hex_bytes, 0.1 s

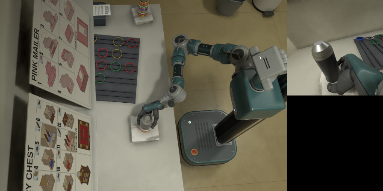R 122 1434 411, -20 64 -74, -97 0 26, 36, tips 14 11 125, 15 82 126, 6 44 67, -10 41 60, -21 40 54. Base. Camera 1514, 7 93 37, 100 -8 0

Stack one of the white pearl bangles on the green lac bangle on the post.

800800800800800800C58800800800800800800800800800800800800800800800800800800
